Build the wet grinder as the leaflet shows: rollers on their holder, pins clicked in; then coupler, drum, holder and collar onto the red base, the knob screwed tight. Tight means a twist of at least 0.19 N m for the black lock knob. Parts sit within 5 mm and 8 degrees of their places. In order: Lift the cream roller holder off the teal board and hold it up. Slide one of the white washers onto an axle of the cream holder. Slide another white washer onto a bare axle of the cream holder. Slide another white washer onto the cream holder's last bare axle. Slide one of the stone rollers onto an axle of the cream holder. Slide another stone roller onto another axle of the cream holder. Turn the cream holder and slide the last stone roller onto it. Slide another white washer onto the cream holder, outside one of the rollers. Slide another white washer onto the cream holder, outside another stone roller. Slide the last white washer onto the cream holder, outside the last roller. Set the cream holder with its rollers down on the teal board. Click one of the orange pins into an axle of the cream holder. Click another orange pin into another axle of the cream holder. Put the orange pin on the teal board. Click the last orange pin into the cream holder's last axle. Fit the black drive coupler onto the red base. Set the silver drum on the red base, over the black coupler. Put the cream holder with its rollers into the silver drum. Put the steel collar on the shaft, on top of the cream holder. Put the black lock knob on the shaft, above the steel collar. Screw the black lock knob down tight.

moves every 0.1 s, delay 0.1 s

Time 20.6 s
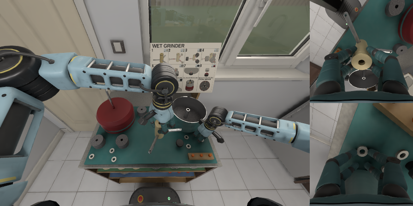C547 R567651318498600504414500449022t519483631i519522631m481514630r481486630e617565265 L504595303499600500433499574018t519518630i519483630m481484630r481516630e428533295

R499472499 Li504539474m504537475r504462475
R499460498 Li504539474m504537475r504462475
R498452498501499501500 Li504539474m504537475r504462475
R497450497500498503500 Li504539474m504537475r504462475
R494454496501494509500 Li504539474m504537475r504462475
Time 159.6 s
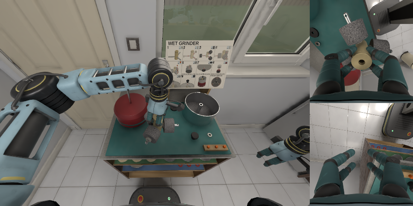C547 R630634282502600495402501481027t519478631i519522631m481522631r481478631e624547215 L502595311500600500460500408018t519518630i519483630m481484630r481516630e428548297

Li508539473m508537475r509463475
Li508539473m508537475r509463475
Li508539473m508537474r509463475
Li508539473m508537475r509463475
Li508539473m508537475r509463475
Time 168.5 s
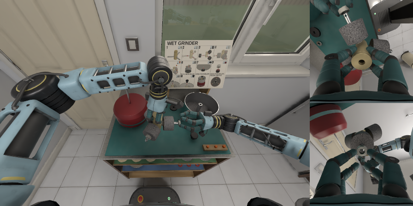C547 R529604316400496504497466406021t519483632i519520631m481515630r481487630e620573254 L501595314500600500460500408018t519518630i519483630m481484630r481516630e427548298

R482499498 Li508539473m509537475r509463475
R485499498 Li508539473m509537475r509463475
Li508539473m509537475r509463475
Li508539473m509537475r509463475
Li508539473m509537475r509463475
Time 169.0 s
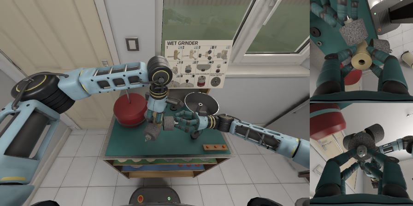C547 R524604316400496504497466406021t519483632i519520631m481515630r481487630e619575255 L501595314500600500460500408018t519518630i519483630m481484630r481516630e427548298

Li508539473m509537475r509463475
Li508539473m509537475r509463475
Li508539473m509537475r509463475
Rt500502499i500498499 Li508539473m509537475r509463475
Rt500501500i500499500 Li508539473m509537475r509463475
Rt500498500i500502500m500502500r500498500 Li508539473m509537475r509463475
Rt500495500i500504500m500504500r500496500 Li508539473m509537475r509463475
Rt500493500i500506500m500506501r500491501 Li508539473m509537475r509463475
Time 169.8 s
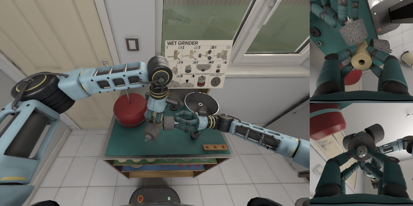C547 R524604316400496505497466406023t519482632i519521632m481515630r481487630e619575255 L501595314500600500460500408018t519518630i519483630m481484630r481516630e427548298

Ri500504500m500506501 Li508539473m509537475r509463475
Rt500498500i500500499m500505501r500493501 Li508539473m509537475r509463475
Rr500496500 Li508539473m509537475r509463475
Ri500498500 Li508539473m509537475r509463475
Ri500499500 Li508539473m509537475r509463475
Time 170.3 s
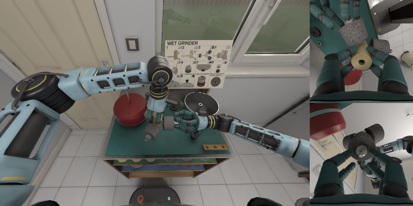C547 R524604316400496505497466406032t519476632i519524631m481522631r481477631e619575255 L501595314500600500460500408018t519518630i519483630m481484630r481516630e427548298

Rm500501500 Li508539473m509537475r509463475
Li508539473m509537475r509463475
R504499498 Li508539473m509537475r509463475
R514499498 Li508539473m509537475r509463475
R526501497499501497500 L500497498500497499500i508539473m509537475r509463475
R537503495497501491500 L503502499500493499500i508539473m509537475r509463475
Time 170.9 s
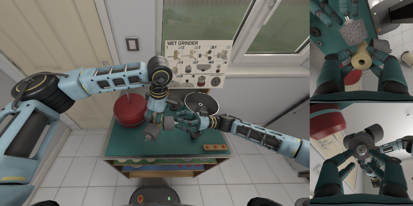C547 R527604316400496505497466406031t519476632i519524631m481523631r481477631e619574255 L501595314500600500460500408018t519518630i519483630m481484630r481516630e427548298

R542507491493501484500t500506499i500495500m500495500r500505500 L507511501500485500500i508539473m509537475r509463475
R541510488489501476500 L512522504500476500500i508539473m509537475r509463475
R537514485486502469500i500495500m500495500 L516531506500468500500i508539473m509537475r509463475
R534516484484503464500t500506499i500492498m500492498r500508498 L519537507500462499500i508539473m509537475r509463475
R531517483484505462500t500501500i500498500m500499500r500501500 L520541507501459499500t500474487i500538475r500462475
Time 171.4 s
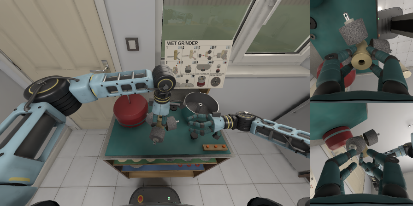C547 R544610311405529505482456412020t519483631i519518631m481518631r481482631e624562244 L506606316500600499493499400018t519518630i519483630m481484630r481516630e431553299

R530517483484507461500 L520543507501458499500
R530518483485509461500t500498501i500502501 L520543506501460499500
R529518483486510460500 L517541506501465499500
R529518483487511460500 L513537504501472499500
R529519484488512460500 L508531502501482499500
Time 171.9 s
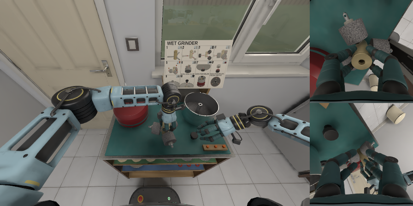C547 R556619305433574503449457426019t519482631i519518631m481518631r481482631e625555237 L514625320500600500544500410018t520517630i519483630m481485630r481516630e440562299

R529519484490513459500 L504523500501490499500
R529519484491514459500 L502514499
R527519485493514460500 L500510498t499486494i500524489m500523489r500477489
R525520486495514463500 L499504498t500499499i500502499m500502499r500498499
R520520488497511469500 L499501498500500500500t500502500i500498500m500498500r500502500
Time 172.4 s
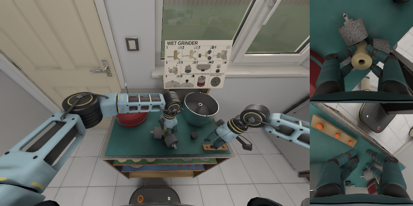C547 R568627299476597500422481441020t519482631i519518631m481518631r481482631e625556238 L515633320501600500552500414019t520517630i519483631m481484630r481516630e442566298

R514518492498508478500 Lt500504500i500497500m500496500r500504500
R509514495499505486500 Lt499509501i500491500m500490500r500510500
Lt499513501i500489500m500487500r500513500
L499498498t499509501i500488500m500488500r500512500
L498495499i500495500m500494500r500506500
